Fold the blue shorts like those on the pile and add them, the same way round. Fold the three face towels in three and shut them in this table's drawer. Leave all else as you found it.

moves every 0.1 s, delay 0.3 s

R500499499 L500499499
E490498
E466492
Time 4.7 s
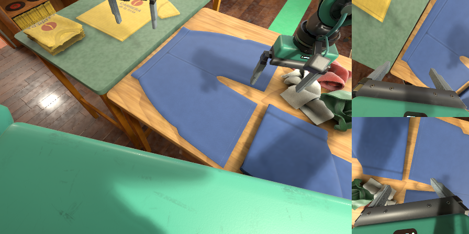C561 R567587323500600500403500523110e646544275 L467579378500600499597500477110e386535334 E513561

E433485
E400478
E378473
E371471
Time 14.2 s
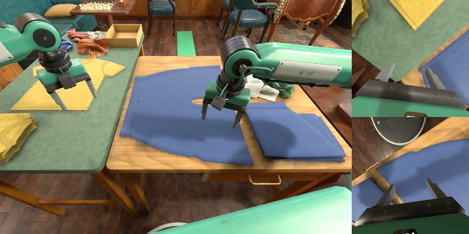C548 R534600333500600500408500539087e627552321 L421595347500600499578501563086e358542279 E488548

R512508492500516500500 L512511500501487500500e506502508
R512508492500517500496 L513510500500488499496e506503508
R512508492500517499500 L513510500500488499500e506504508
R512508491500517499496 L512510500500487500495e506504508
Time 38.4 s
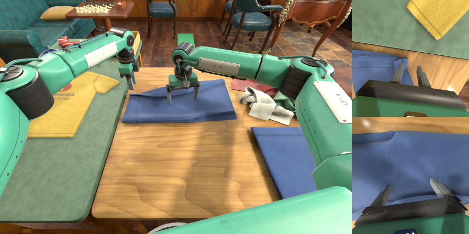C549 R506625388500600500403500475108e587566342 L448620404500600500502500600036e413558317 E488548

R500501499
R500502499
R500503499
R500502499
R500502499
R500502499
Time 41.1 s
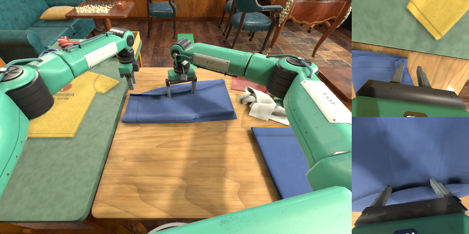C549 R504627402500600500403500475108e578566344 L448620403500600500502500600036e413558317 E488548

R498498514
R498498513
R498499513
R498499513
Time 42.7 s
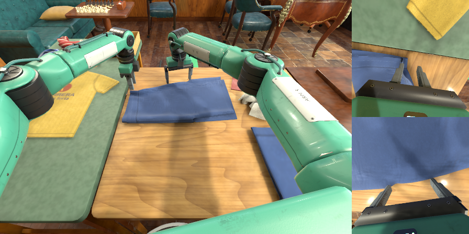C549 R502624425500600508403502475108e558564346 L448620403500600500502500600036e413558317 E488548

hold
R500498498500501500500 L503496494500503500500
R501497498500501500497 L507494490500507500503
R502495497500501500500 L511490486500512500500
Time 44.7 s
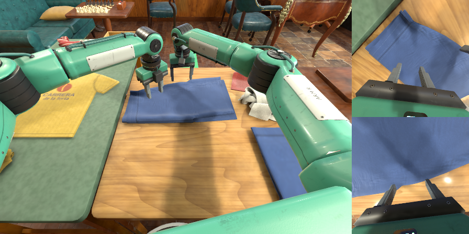C549 R505620421500600504401501487076e565563346 L480612377500600500580500560049e410553316 E488548

R503499494499503500495 L528501484500517500500
R502499494499502500500 L525501485500516500500
R502499495499502500495 L523502486500516500504
R501499495499503500500 L520502489500517500500
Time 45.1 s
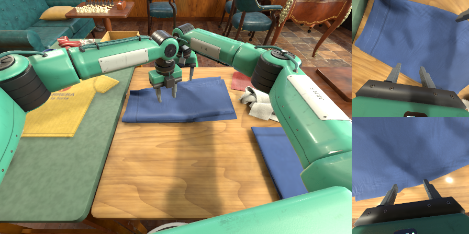C549 R506620419500600502400500491066e568562346 L493612370500600500592500538052e416552318 E488548

R502500495499503500497 L517503491500516500500
R502503494499503500500 L519508491500514500500
R503507493499503500500 L521514491500511500500
R502509494500503500500 L516519493500508500500e514511502
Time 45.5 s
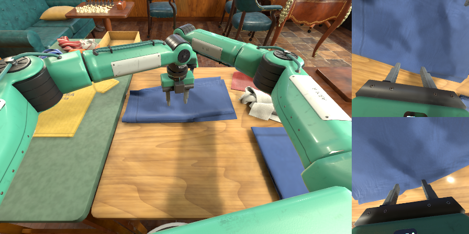C549 R507620417500600501400500495058e569563346 L502613366500600500599500514056e422553319 E488548

R501509496500502500500 L509518496500505500500e509509501
R500505497 L503511497e504506500
R500502498500500500497
L499499499
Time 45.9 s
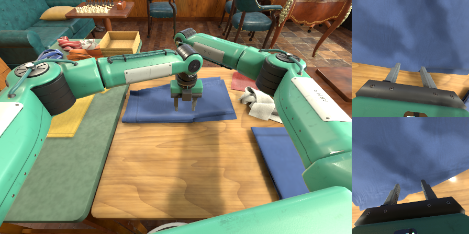C549 R508625415500600500400500499058e571565345 L509621363500600500600500501056e427557319 E488548

hold
hold
hold
R499500501 L499503499
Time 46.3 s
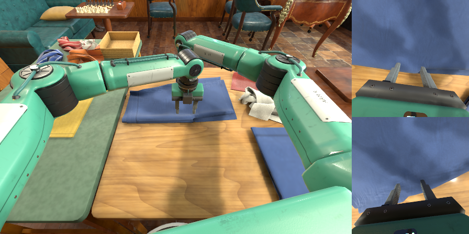C549 R508625415500600500400500499055e572565345 L509622363500600500600500501056e427558319 E488548

R499502503 L499508499500501499500
R499503503 L499511500
R499503503 L499510500
L500506499
hold
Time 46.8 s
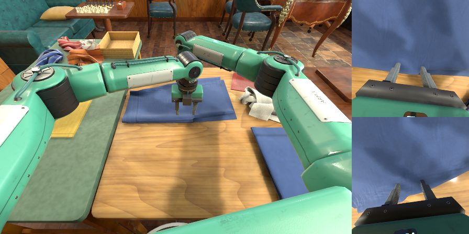C549 R508626417500600500400500499055e570566345 L509626364501600500600499500056e427560319 E488548

L499499499
hold
hold
R499500499 L499500499
R499502499 L499502499
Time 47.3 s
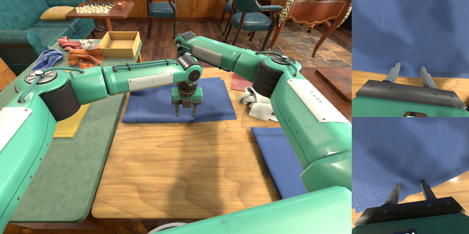C549 R508627417500600500400500499055e569566346 L509627364500600500600500500056e427561319 E488548

R500503499 L499503499
R500503499 L500502499
R500503499 L500502499
L500503499
L499503499
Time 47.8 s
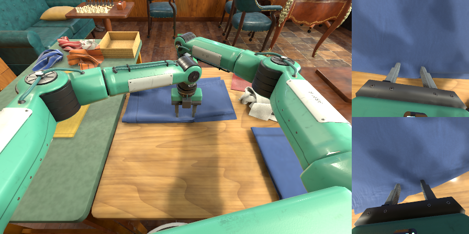C549 R508628417500600500400500499055e569567346 L509628364500600500600500500056e427562319 E488548

L499503499
hold
R500503499 L500502499
hold
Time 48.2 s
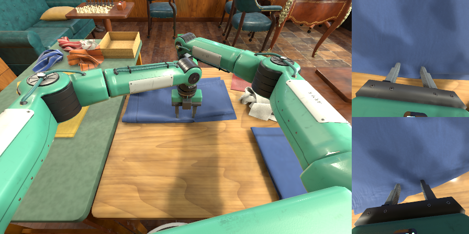C548 R508628417500600500400500499055e569567346 L509630364500600500600500500056e428563320 E488548

R500503499500500499490 L499502499500500500490
R500503499500500499490 L499503499500500500490
R500503499500500500490
R500503499500501500503 L500502499500500500503
R500503499500501500497 L500502499500500500494
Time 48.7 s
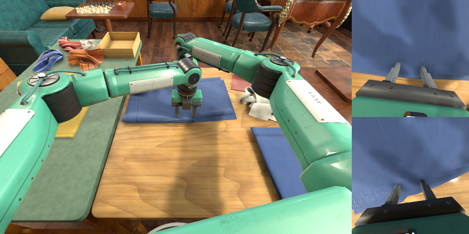C548 R508628418500600500400500499046e569567346 L509630364500600500600500500046e428563320 E488548

R500503499500500499500 L499503499500500499490
hold
hold
R500503499500500500490 L500502499499500500494
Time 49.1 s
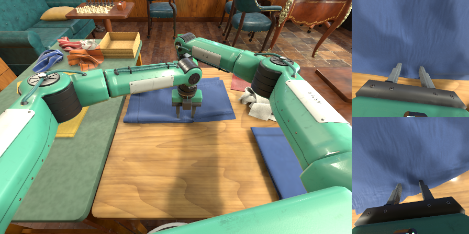C548 R508628418500600500400500500041e569567346 L509630364500600500600500500040e428563320 E488548

R500503499500500500490
R501503499500500500495 L500503499500500500490
hold
L499503499500500500503
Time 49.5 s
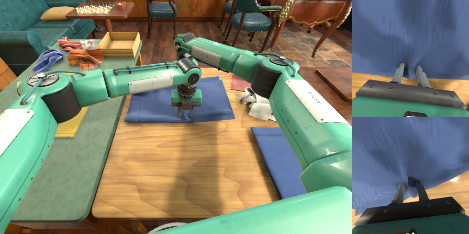C548 R508628418500600501400500499032e569567346 L509630364500600500600500500034e428563320 E488548

hold
hold
hold
R500503499500500499490 L499503499500499500490
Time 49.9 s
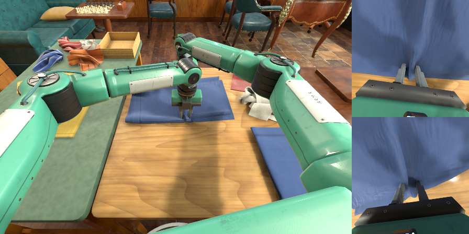C548 R508628418500600501400500499032e569567346 L509630364500600500600500500028e428563320 E488548

R500503499500500499490 L499503499500499500490
hold
hold
R500503498500500500493 L500503498499500500493
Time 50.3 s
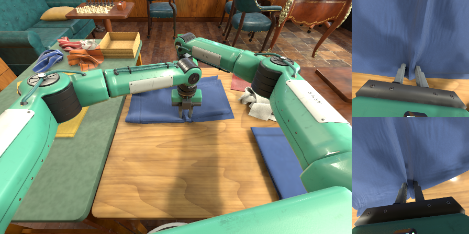C548 R508628418500600501400500499019e568567346 L509630364500600501600500501019e428563320 E488548

hold
R501503499499500500495 L499503498500500500493
L499503498500500500493
L499503499499500500495
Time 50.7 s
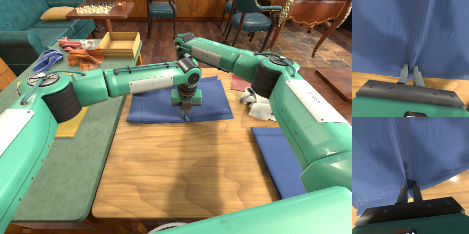C548 R508628418500600501400500499013e569567346 L509630364500600500600500501014e428563320 E488548

L499503499499501500495
hold
hold
hold
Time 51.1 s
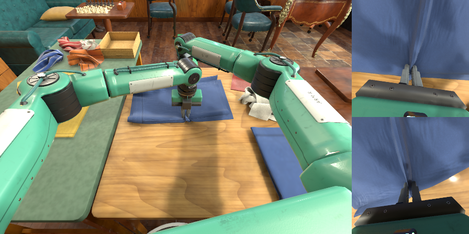C548 R508628418500600500400500499009e568567346 L509629364500600500600500501008e428563320 E488548

hold
hold
hold
hold
hold
hold
hold
hold
hold
hold
hold
hold
hold
R501504499
hold
R501503499
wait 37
R501500499 L499499498
R501495499 L499494498
R500488499 L500488498
R500482499 L500482498
R500479498 L499479498500499500500
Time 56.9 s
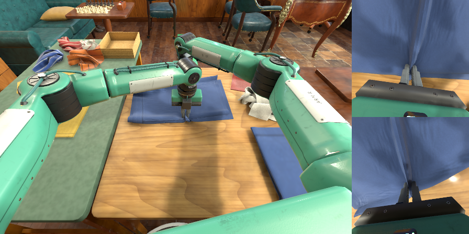C549 R508627417500600500400500499009e569566346 L509628364500600500600500500008e428562319 E488548

R499479498 L499480498
R499480499 L500480498
R499481499 L500480498
R499480499 L500480498
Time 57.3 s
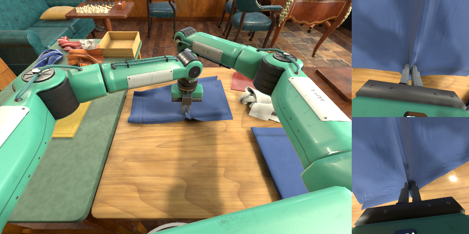C549 R508620417500600500400500499009e569562346 L509621364500600500600500501008e427558319 E488548

R499480499 L499481498
R499484498 L499484498e502490500
R500488499 L499488498
R500493499 L500493499
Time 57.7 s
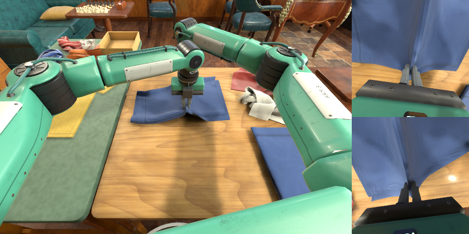C549 R508612417500600500400500499009e569559346 L509613363500600500600500501008e427554319 E488548

hold
hold
hold
hold
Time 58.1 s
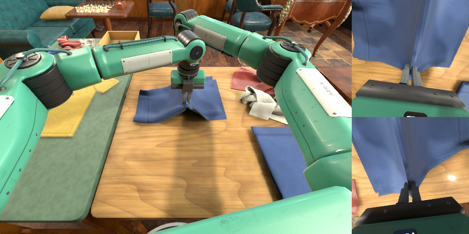C549 R508608417500600500400500499009e569557346 L509609364500600500600500501008e427551319 E488548

hold
hold
R499499498
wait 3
R499492499 L499493498
R499485499 L499486498
R499477498 L499478498
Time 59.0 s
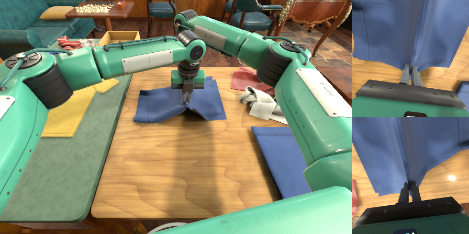C549 R508608417500600500400500499009e570557346 L509609363500600500600500501008e427551319 E488548

R499472498501500500500 L499473498
R499470498 L499470498
R500470498 L499471498
R499470498 L499471498
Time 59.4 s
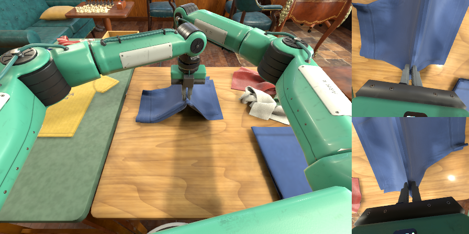C549 R508600417500600500400500499009e569553346 L509601363500600500600500501008e427547319 E488548

R499470498 L499470498e504485499
R499469498 L499470498500501500500e504483498
R500470498500501500500 L499470497
R499470498500502500500 L498471497499501500500
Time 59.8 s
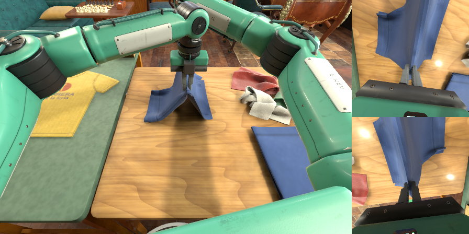C549 R508587416500600500400500499009e568547345 L509588363500600500600500501008e428542318 E488548

R499470498500502500500 L497470498499502500500
R500469498501502500500 L497470498500502500500
R501470497501502500500 L497470497500502500500
R502470497500503500500 L496471497500503500500
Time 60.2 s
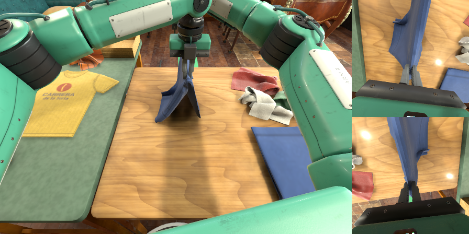C549 R508574416500600500400500502009e566541345 L508575363500600499600500498008e429535317 E488548

R502473497500504500500 L494473497500504500500e500486496
R504479497500508500500 L490479499500508500500
R508485496500512500500 L487484499500512500500
R510489497501514500500 L485489500500514500500
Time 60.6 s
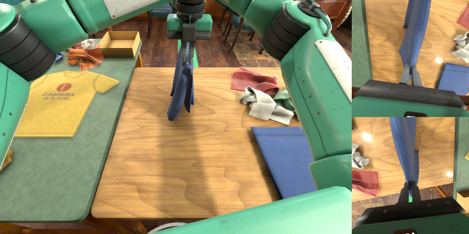C549 R509563415500600500400500506009e564534344 L507565363500600500600500495008e429529315 E488548

R511490496501514500500 L483490501500514500500
R511489495500514500500 L483490501500514500500e490492496
R510488494500514500500 L484489502500514500500e491486494
R509488493500513500500 L485488502500514500500e494490496
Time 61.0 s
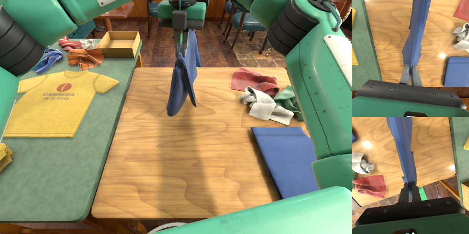C549 R514558414500600501404499527009e567532343 L500559363500600500596500473007e425527314 E488548

R509488493500514500500e506492497 L485488503500514500500e495496498
R509488493500514500500e506488496 L486488504500514500500
R508487492500514499500e505489495 L486487505500513500500
R508487491500514500500e506490496 L486487505500514500500e498493497
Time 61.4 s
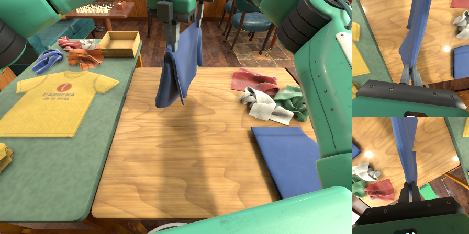C549 R518554412499600500410499544009e572530342 L494556365500600500590500456007e421523312 E488548

R508490491500514500500e508489495 L486489505500514500500e498489495
R508493490501513500500 L487493506500514500500e499493497
R507496490501514500500 L488497506500514500500
R506498490500514500500 L488499507500514500500
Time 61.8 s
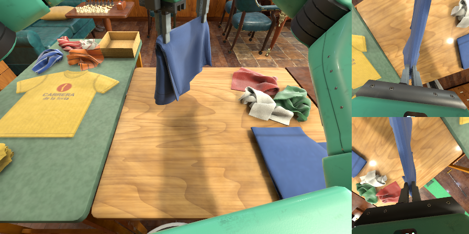C549 R521550409500600500421500562008e577524339 L489551368500600499579500439007e419519311 E488548

R506499489500514500500e509495497 L488499508500514500500
R505499488500514499500e509491494 L488499508500514501500
R505498488500514500500e509493495 L489498507500514501500
R505498487500513500500 L490498508500514500500
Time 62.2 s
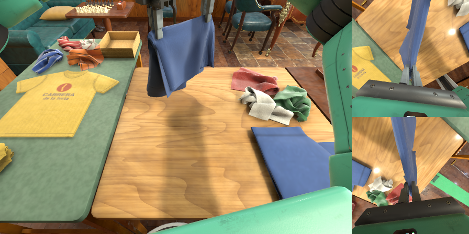C549 R525549405500600501438499578008e583523337 L483550372500600499563499422007e418520310 E488548

R505499487500514500500 L490499509500513500500
R503499488500514500500 L490499510500513500500
R502499487500514500500 L491498510501514500500
R502498486500514499500 L492498509501514500500
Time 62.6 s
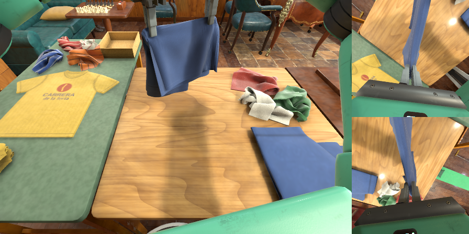C549 R527549401499600501453499588008e589521335 L480551376500600499548499412007e419521311 E488548

R502498487500513499500 L493499509500514501500
R501499489500511500500 L494499508500511501500
R501499492500508500500 L496499505500508500500
R500498495 L497499502
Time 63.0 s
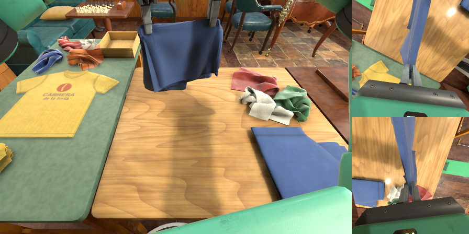C549 R528549396500600501472499596008e593520333 L477550381500600499529499404007e421522312 E488548

hold
hold
hold
hold
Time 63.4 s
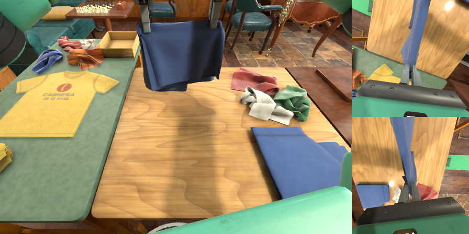C549 R528549394499600500479499598008e594520332 L476551383500600499522499402007e422523312 E488548

hold
hold
hold
B499499499
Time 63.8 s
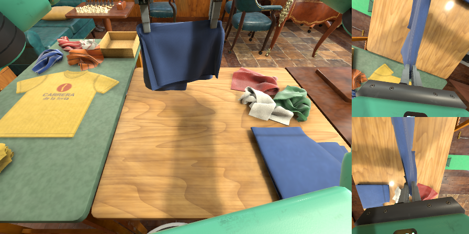C549 R528549394499600500479500598008e594520332 L476551383500600499522499402007e422523312 E488548

B495494497
L499498497 B489486492
R503498497 B481476487
B474468483
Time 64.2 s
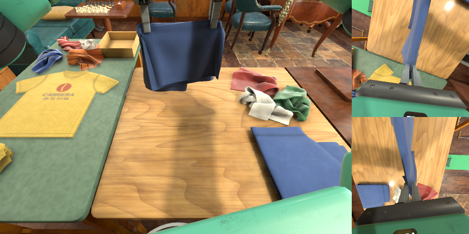C549 R528550394500600500479500598008e594520332 L476551383501600499522499402007e422523312 E488548

B468461479
B464456475
B461452473
B458449472
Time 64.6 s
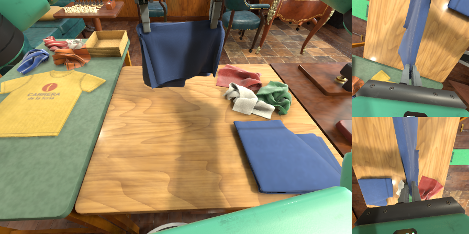C549 R528549393500600500479500598008e595520332 L476550383501600499522499402007e422522312 E488548

B458449472
B459450472
B461453473
B465457476
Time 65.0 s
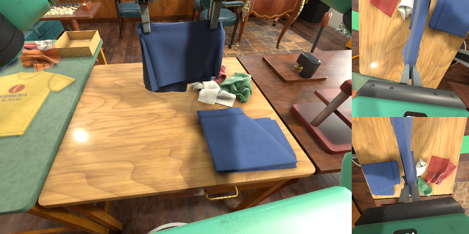C549 R528549394499600500479499598008e590520335 L476550383500600499522499402007e417523313 E488548

B470464480
B476471484
B483479488
B491488493
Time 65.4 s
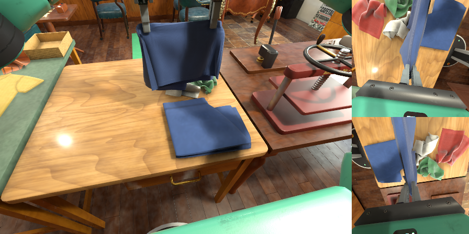C548 R527549394499600500478499598008e591520334 L476550383500600499522499402007e418523313 E488548

hold
hold
hold
hold
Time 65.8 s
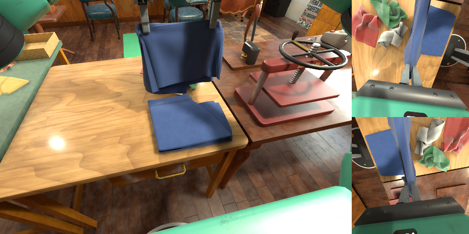C548 R527549394499600500478499598008e593520333 L475551383500600499522499402007e420523313 E488548

hold
hold
hold
hold
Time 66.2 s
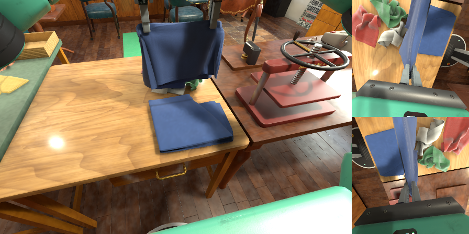C549 R528549394499600500478500598008e594520332 L476550383500600499522499402007e422523312 E488548

L499499498
hold
hold
hold
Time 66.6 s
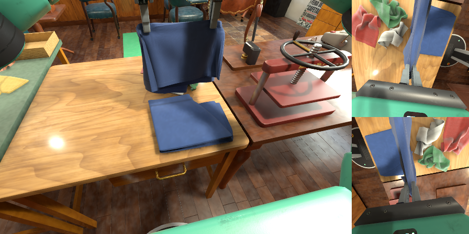C549 R528549394500600500478500598008e594520332 L476551383500600499522499402007e422523312 E488548

E497493
E491480
E487473
E489477
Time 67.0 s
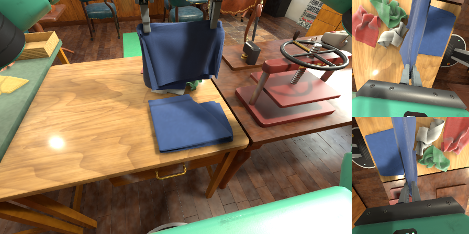C548 R528550394500600500478500598008e594520333 L476551383500600499522499403007e422523312 E488548

hold
hold
hold
hold
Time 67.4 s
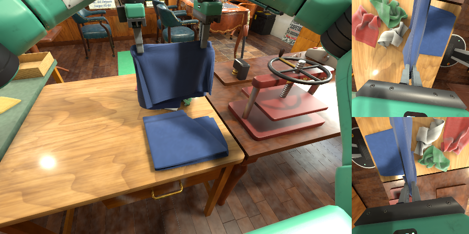C543 R520552394500600500474500596008e589522336 L469553381500600499527499404007e418525308 E485542

hold
hold
hold
hold
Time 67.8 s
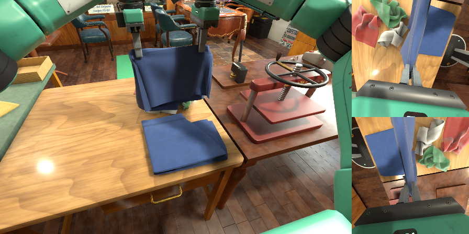C542 R520552394500600500473500596008e589522336 L469553380500600499527499404007e418525307 E485542

hold
hold
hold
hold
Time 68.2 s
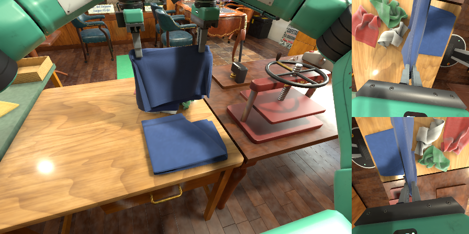C542 R520552394500600500473500596008e589522336 L469553380500600499527499404007e418525307 E485542

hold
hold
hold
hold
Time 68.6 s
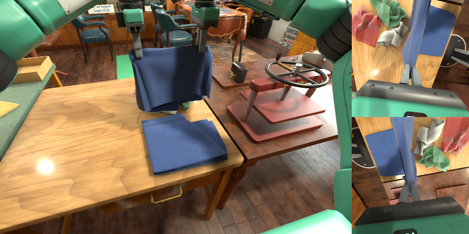C542 R520552394500600500473500596008e589522336 L469553380500600499527499404007e418525307 E485542

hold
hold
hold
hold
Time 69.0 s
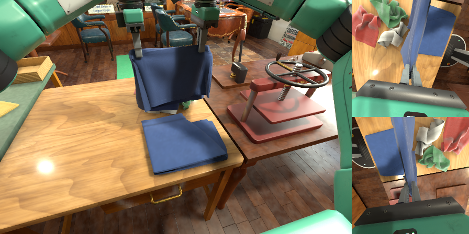C542 R520552394500600500473500596008e589522336 L469553380500600499527499404007e418525307 E485542

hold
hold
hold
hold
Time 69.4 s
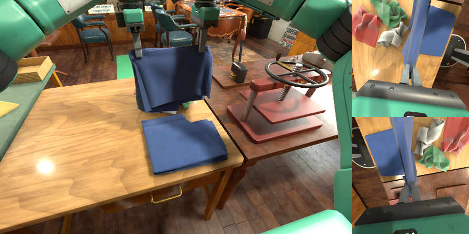C542 R520552394500600500473500596008e589522336 L469553380500600499527499404007e418525307 E485542

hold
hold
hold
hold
